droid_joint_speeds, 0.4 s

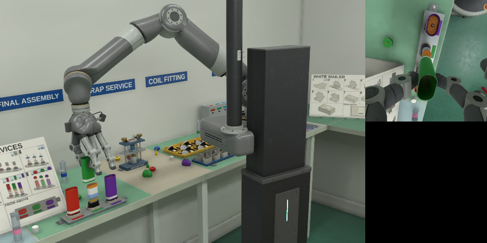R joints -61 43 27 85 -38 68 -129, 168 609 984, -2 -1 -100, -92 -39 3, 19, tips 0 -22 174, 30 95 176, 0 20 177, -30 95 176. Torso joints 797. Base. Camera -1099 910 1434, 86 -46 -24, -48 -88 -3

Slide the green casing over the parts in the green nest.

[0.06, -0.02, 0.01, 0.10, 0.06, -0.08, 0.05, 0.97, 0.000, -0.001, 0.002, 0.000, 0.000, 0.000, 0.000, 0.000, 0.000, 0.000, 0.000, 0.000, 0.000, 0.000, 0.000, 0.000]
